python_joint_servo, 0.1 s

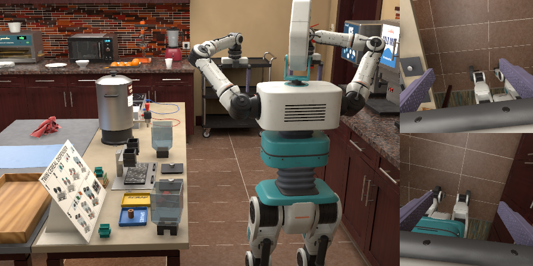R joints 143 33 -105 102 -44 97 -114, 349 -130 1226, 0 0 -100, 0 -100 0, 128. L joints 135 33 -114 84 126 -97 45, 468 197 1195, 0 0 -100, 0 -100 0, 128. Torso joints 397. Base. Camera -1716 574 1713, 94 -9 -32, -9 -100 0
right.servo_j([2.495, 0.582, -1.826, 1.788, -0.774, 1.691, -1.988])
right.gripper.move(0.128)
left.servo_j([2.350, 0.579, -1.993, 1.467, 2.193, -1.691, 0.787])
left.gripper.move(0.128)
torso.move(0.397)
base.move(0.000, 0.000, 0.000)

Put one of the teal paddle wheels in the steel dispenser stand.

right.servo_j([2.493, 0.578, -1.826, 1.784, -0.774, 1.691, -1.989])
left.servo_j([2.349, 0.581, -1.993, 1.465, 2.192, -1.693, 0.783])
base.move(0.018, 0.001, 0.065)
